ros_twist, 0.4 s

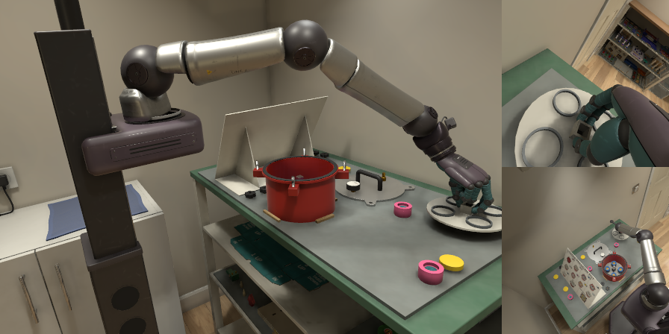R 673 -411 66, 14 2 -99, 14 -99 0, 20, tips 15 30 124, 23 64 125, 6 64 125, -9 40 57, -21 40 52. Base. Camera -138 -818 471, 45 83 -33, 86 -50 -8

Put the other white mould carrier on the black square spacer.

twist: {linear: {x: -0.148, y: 0.177, z: 0.161}, angular: {x: -0.01, y: 0.01, z: 0.69}}
gripper: {position: 0.005}
thumb: {thumb_x: 0.000, thumb_y: 0.000, thumb_z: 0.000}
index: {index_x: 0.000, index_y: 0.000, index_z: 0.000}
middle: {middle_x: 0.000, middle_y: 0.000, middle_z: 0.000}
ring: {ring_x: -0.002, ring_y: 0.004, ring_z: -0.001}
little: {little_x: 0.000, little_y: 0.000, little_z: 0.000}
cmd_vel: {linear: {x: 0.000, y: 0.000}, angular: {z: 0.000}}
